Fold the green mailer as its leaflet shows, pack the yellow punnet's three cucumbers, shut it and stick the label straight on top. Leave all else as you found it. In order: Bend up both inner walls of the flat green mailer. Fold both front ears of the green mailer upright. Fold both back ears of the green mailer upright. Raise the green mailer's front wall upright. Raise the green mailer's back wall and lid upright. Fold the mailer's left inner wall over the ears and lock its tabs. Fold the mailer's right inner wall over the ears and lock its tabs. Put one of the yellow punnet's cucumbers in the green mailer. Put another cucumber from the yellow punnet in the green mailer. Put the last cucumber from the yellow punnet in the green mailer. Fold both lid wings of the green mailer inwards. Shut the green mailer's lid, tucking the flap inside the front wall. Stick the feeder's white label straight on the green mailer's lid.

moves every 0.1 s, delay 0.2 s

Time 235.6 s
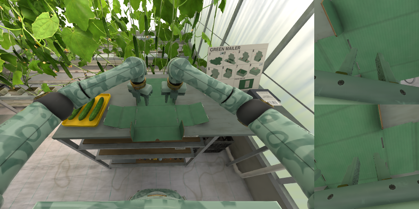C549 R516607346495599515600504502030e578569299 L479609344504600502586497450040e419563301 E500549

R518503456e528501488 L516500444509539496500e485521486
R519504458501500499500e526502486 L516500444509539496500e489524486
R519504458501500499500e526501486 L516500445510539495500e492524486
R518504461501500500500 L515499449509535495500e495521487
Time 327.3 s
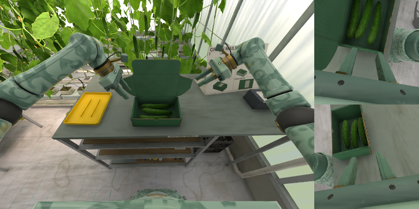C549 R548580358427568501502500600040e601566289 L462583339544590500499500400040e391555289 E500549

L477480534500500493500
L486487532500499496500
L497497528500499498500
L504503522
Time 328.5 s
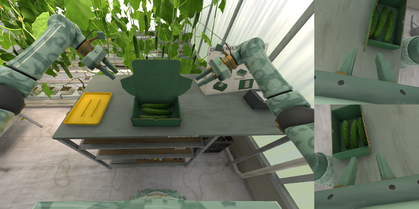C549 R548581358427568501502500600040e601567289 L448573360557582500499500400040e396550294 E500549

R479519504 L515519500
R489510502 L515519499
R497503500500500500460 L513515499500500500460
L507508499
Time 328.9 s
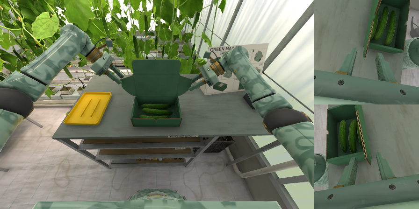C549 R539589360427568499500501600040e595571291 L454581360557582499500499400040e399554295 E500549

L502502500
hold
hold
hold
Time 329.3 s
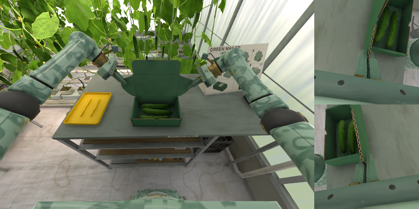C549 R538590360427568499500501600002e594571291 L457585360557582499500499400002e400557295 E500549

R500499497500505500500 L500500497501495500500
R499499492501517500500 L501500491502483500500
R498499487502528500500e527524467 L502500486503472499500
R497498485502532500500 L504500484503468498500
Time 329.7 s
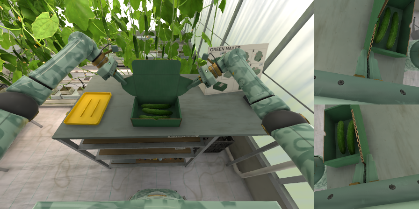C549 R538590359427568504506501600002e595572290 L457585360557582502505499400002e400557295 E500549

R495498486501533500500 L505500486502467498500
R494498488501533500500 L507499487501467498500
R492499488501533501500e506511483 L508499488501468498500
R491499489501533501500e497513491 L509499488501468498500
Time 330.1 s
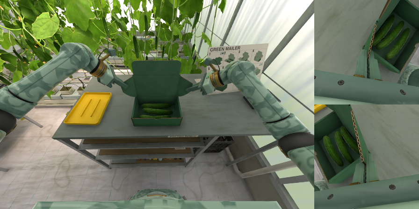C549 R537591354437568538550498587002e605580276 L459586354550581530549502413002e388560285 E500549

R490499491501532501500e488513500 L509499490501468498500
R490499493500532501500e479515506 L510500492501467498500
R490499494500532501500 L511500493501468498500
R489499496501533502500 L512499495501468498500
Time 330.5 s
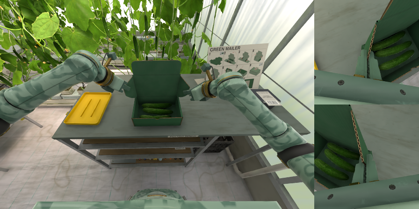C549 R533591350461566564584498554002e605586272 L462586350531580551584502446002e386560284 E500549

R489499497501533502500 L511500496502467498500
R489499499501534502500 L511500498502467498500
R492500497504529502500 L509502496505473498500
R496503493512518501500 L505505490513484498500
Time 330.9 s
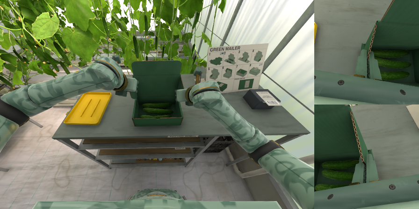C549 R528591348492565576599500510002e589594276 L467586348506580560599500490002e395558292 E500549

R500506489519507500500e518504488 L501510485520494498500
R502509488521502499500 L499512482522498499500
R502511489521500499500 L498514483522499500500
R502513490521499499500 L497516485522501500500
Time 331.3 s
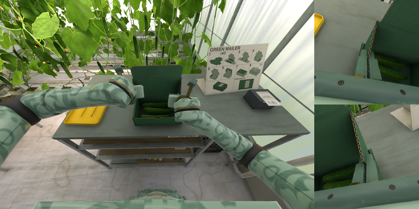C549 R525593345508549587599503489002e581599275 L470588344496566575600497508002e401560295 E500549

R502513491521498498500 L497517485522502500500
R502514492521497498500 L497517486521503501500e494518487
R503513493518497498500 L497516488518503501500e496512491
R502508496512498498500 L498510493511502501500e498507494
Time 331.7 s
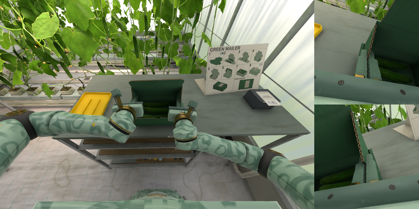C549 R526598341506520598600504493002e591598269 L469594338497539592600496505002e399570289 E500549

R501504499 L499505496504501500518
R501501500
hold
hold
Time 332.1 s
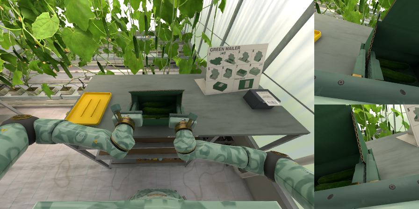C549 R526602340503506600600503497002e595598267 L468598336499525597600498502019e398574287 E500549

R500499500502500499500 L500501494501500500500
L499504481504501500500
L499507469507501501500
L499509464508501501500e501522486
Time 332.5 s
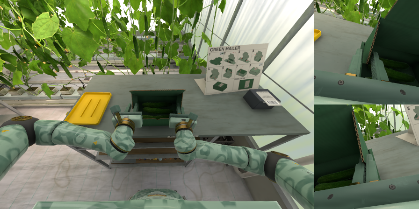C549 R526602339503506600600503497002e595598267 L468598334499524597600498501020e397574286 E500549

L493508470507498501500e499519485
L475505486505491500500e491514481
L458504507500486500500e480506477
L450508530494488500500
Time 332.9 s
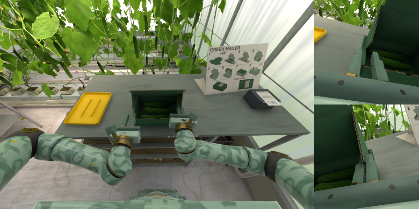C549 R526602339503506600600503497002e595598267 L466602321498515599600500502020e397583281 E500549

L457508545488497500500
L472501550480508500500
L486491545474516501500
L495484533473522502500
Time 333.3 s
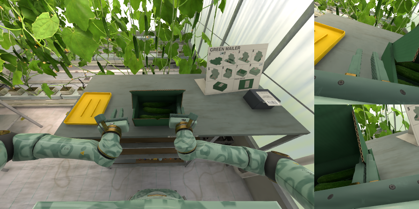C549 R526602339503506600600503497002e595598267 L448605335487526596599501513020e387577275 E500549

L498479523474526504500
L500476513477528506500
L502473508479529507500
L502474506481528507500
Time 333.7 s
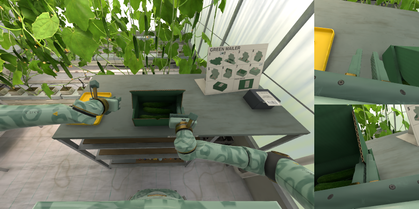C549 R526602340503506600600502497002e595598267 L445598348514559580598503481020e375551275 E500549

L502473505483528507540
L507471499485529509500
L512469492487531512500
L515469486488532514500
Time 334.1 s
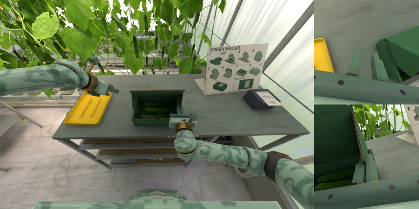C549 R526602340503506600600502497002e595598267 L446586351534578552582502443020e374534274 E500549

L517469485489532514500
L521471485492531515500
L526473486496529515500e532474522
L536477487504526515500e533474519
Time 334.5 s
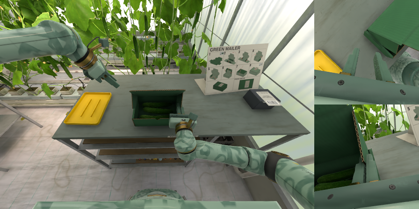C549 R526602340503506600600502497002e595598267 L453573346536590522548502413047e381524281 E500549

L546479489511524513500e534476517
L549484490512520511500
R500498500 L548488492511516509500
L546497494507509505500
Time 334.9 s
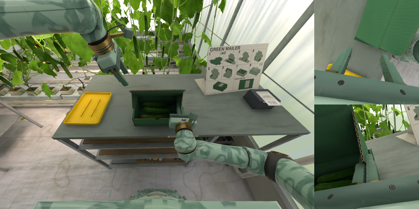C549 R526602339503506600600502497002e595598267 L469563341525595519512516402060e394513289 E500549

L543504495
L542508496
L538507497
L523504498
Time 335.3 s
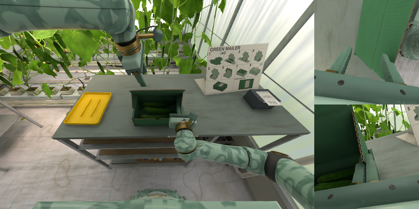C549 R526602339503506600600502497002e595598267 L488563338521595523500524403060e409509295 E500549

L508501499
hold
L499499499500501500500
hold
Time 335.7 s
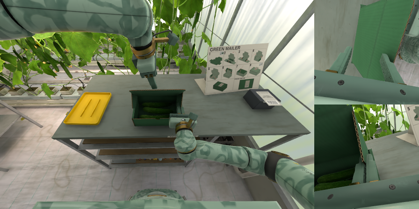C549 R526602339503506600600502497002e595598267 L497564338521595523500524403060e418509298 E500549

hold
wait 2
R500498499
R500497498
hold
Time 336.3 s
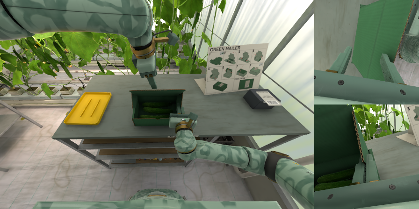C549 R526602339503506600600502497002e595598267 L496564338521595523499524403060e418509298 E500549

hold
hold
L505506491500498500500
L510512483500497500510
L509519480
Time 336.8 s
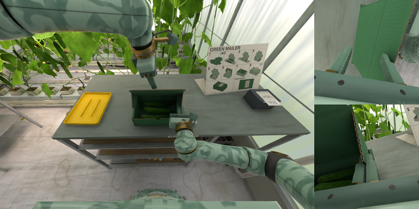C549 R526601339503506600600502497002e595598267 L496564338521595523499524403060e418509298 E500549

L504524482
L501530486500500499500e499510504
L500532492e500512505
L500532499505500499500
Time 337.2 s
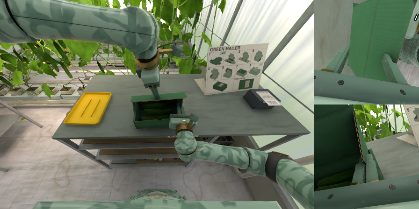C549 R527601339503504600600503497002e596598266 L499571331519595524502524403069e419509299 E500549

L500531505510501500497
L500528512513501500500
L499523517512500500500
L500513513508500500500
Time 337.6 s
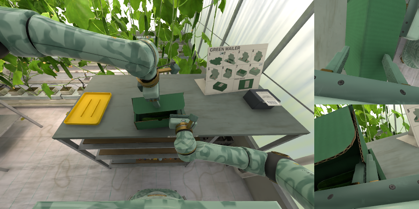C549 R526602339503504600600503497002e595598267 L499583331520593531502531405068e419514301 E500549

L500503504503500500500
L499487491494500500500
L499475481487499500497
L500477484489499500500
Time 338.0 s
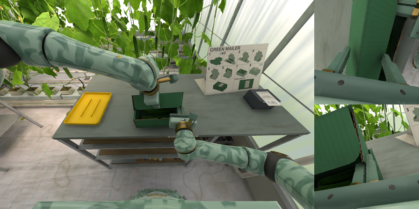C549 R527602339504506600600502496002e595598267 L499589335520589540502541409066e420518302 E500549

L501489492494500500500
L500497498
hold
hold
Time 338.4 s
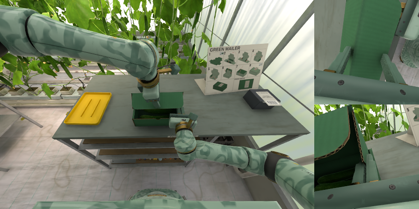C549 R526602339503506600600502497002e595598267 L499582329520594528502528404063e419513300 E500549

hold
hold
R500499500501500500518
hold
hold
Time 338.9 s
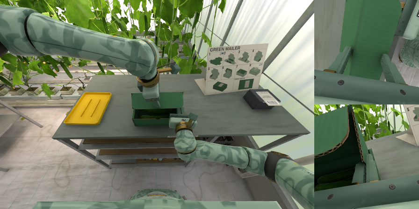C549 R526602339503506600600502497002e595598267 L499581329520594527502527404063e419513300 E500549

hold
R500499491499499500500
R501497477497498499500e508500493
R503496467495497499500e512500488
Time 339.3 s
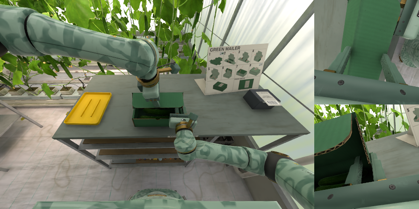C549 R527601339503505600600502497020e595598267 L499581329520594527502527404064e419513300 E500549

R503496465494497499500e511501485
R513498473495502499500e511502483
R531499488498510499500e510503483
R546504510497514499500e515495488
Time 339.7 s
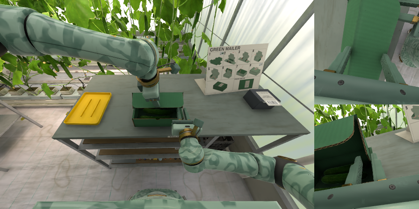C549 R527600328499512599600501501020e599598262 L499581329520594527502527404063e419513300 E500549

R550509532492511500500e523482499
R540510548484503501500e525469514
R524509556474494502500e521462527
R508506553469489505530e514460533
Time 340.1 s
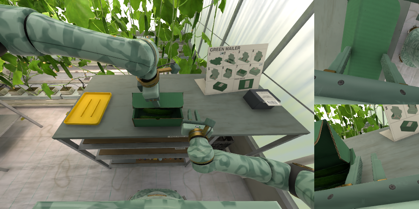C549 R543602331513519597599499487020e606595258 L499581329520594527502528404063e419513300 E500549

R498503542468489510500
R494502533468490514500
R491501528468491517500
R489501526468491518500
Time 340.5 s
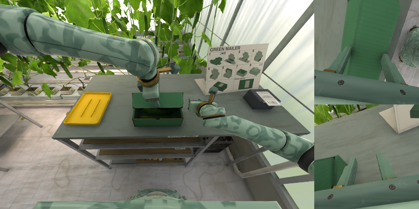C549 R549605351501555583600504497050e612580270 L499581329520594527502527404064e419513300 E500549

R486501524468491518500
R482503521469490517500
R477504517470488516500
R471505513472488515500
